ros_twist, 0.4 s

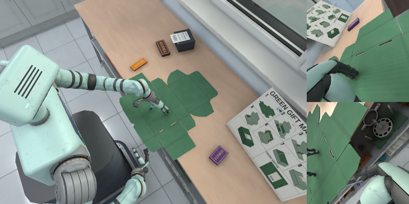R 273 -151 27, 25 97 -2, 53 -15 -84, 81, tips 12 -11 103, 18 90 104, 3 89 105. L 472 -13 13, 1 -1 -100, -61 80 -1, 81, tips 13 8 104, 18 -87 105, 4 -87 104. Base. Camera 219 -424 1021, 23 41 -88, 84 -54 -4

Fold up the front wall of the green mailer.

right_twist: {linear: {x: 0.028, y: 0.114, z: 0.050}, angular: {x: 0.00, y: 0.00, z: 0.00}}
right_gripper: {position: 0.081}
right_thumb: {thumb_x: 0.000, thumb_y: 0.000, thumb_z: 0.000}
right_index: {index_x: 0.000, index_y: 0.000, index_z: 0.000}
right_middle: {middle_x: 0.000, middle_y: 0.000, middle_z: 0.000}
left_twist: {linear: {x: 0.000, y: 0.001, z: -0.005}, angular: {x: 0.00, y: 0.00, z: 0.00}}
left_gripper: {position: 0.081}
left_thumb: {thumb_x: 0.000, thumb_y: 0.000, thumb_z: 0.000}
left_index: {index_x: 0.000, index_y: 0.000, index_z: 0.000}
left_middle: {middle_x: 0.000, middle_y: 0.000, middle_z: 0.000}
cmd_vel: {linear: {x: 0.000, y: 0.000}, angular: {z: 0.000}}
